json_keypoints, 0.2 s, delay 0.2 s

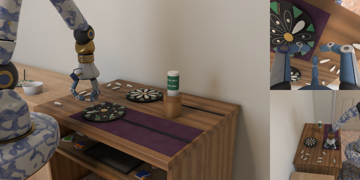R 389 17 38, -1 0 -100, 17 99 0, 30, tips 0 -23 133, 20 12 133, -20 12 132. Base. Camera -233 -760 391, 72 62 -31, 65 -76 -3
{"arm": {"points": [390.1, 16.9, 158.3, 384.9, -8.0, 38.4, 393.3, 41.7, 38.3], "thumb": [0.0, -23.3, 133.1], "index": [20.2, 11.8, 132.6], "middle": [-19.8, 11.8, 132.3]}, "base": [0.0, 0.0, 0.000]}

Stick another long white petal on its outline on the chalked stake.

{"arm": {"points": [463.4, 98.6, 157.4, 454.0, 74.9, 37.4, 470.6, 123.0, 37.4], "thumb": [0.0, -23.4, 133.1], "index": [19.8, 11.9, 132.6], "middle": [-20.0, 11.9, 132.2]}, "base": [0.0, 0.1, 0.000]}
